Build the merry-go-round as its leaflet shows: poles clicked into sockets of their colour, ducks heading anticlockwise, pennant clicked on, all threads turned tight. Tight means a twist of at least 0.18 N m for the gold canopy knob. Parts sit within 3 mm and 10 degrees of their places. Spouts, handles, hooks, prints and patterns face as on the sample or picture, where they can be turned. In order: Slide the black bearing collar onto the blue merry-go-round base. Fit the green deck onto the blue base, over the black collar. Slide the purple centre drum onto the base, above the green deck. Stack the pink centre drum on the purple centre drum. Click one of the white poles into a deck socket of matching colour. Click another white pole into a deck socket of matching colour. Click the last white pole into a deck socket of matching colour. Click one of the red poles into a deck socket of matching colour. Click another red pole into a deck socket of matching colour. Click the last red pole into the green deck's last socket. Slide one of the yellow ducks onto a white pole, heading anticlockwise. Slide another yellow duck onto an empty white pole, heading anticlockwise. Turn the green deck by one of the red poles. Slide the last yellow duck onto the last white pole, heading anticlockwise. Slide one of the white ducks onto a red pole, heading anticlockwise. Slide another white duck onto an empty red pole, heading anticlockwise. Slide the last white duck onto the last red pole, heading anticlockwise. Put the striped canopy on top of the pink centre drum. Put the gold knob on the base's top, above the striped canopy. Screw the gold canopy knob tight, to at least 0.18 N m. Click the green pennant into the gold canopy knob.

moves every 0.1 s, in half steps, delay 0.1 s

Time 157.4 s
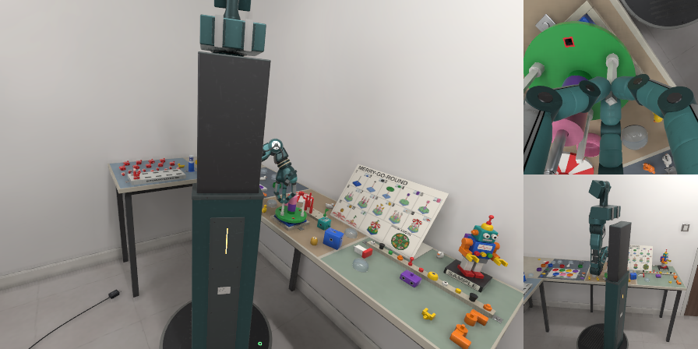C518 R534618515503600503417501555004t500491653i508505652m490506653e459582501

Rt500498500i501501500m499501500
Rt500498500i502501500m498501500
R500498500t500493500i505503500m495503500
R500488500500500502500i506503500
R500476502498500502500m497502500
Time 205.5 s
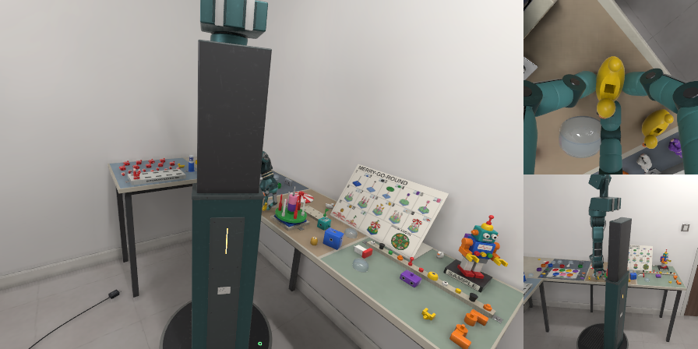C518 R515639545494599510419489558020t500479651i516509651m487507650e463568500

R545396494i494493496m501498499
R553390487t500509497i492492496m503497499
R562396478498502500500t500510496i491491495m504496498
R573404469i491491495m505495498
R584414464498502502500t500511495i491490494m504495497
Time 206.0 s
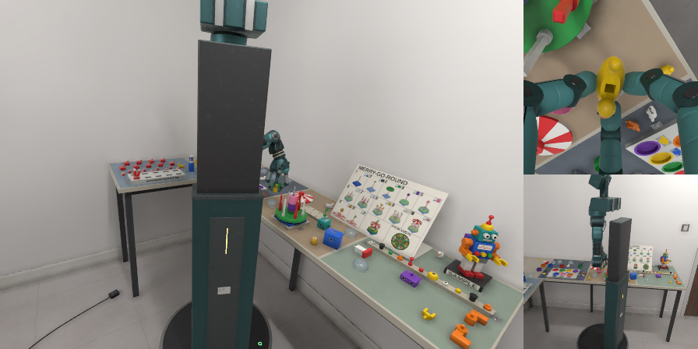C518 R527612543494599510419489557020t500479652i516509652m487508650e468568505

R592428458500502502500i491490495m504496498
R597450449t500509496i494491496m501497499
R596474439t500508497i496492497m499498500
R576502439498500498500t500509496i495492496m499498499
R549526446t500510496i494491496m501497499
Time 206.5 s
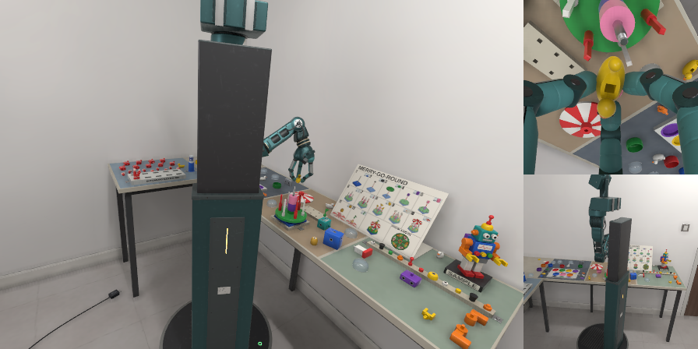C518 R552595530493599510420488558020t500479652i517510652m487508650e487565512

R521540464498502498500t500511495i492490495m503495498
R502542480498504498500i492489495m504495498
R495528491t500511495i492489495m503495498
Rt500508497i495492497m498498501
Ri495492497m498498501
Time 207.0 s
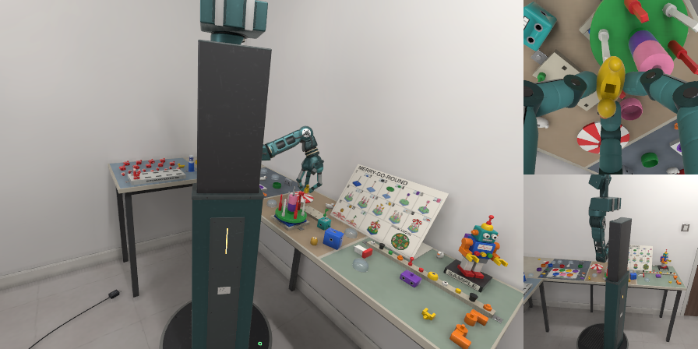C518 R558604521494599509421490560020t500480652i517510651m487508650e488565509

Rt501509496i495492497m498498500
R500502502i495492497m499497500
R499514506494500495500i495492496m499497499
R499528510489498493500i494492496m500497499
R497534510490498495500i494491496m500496499
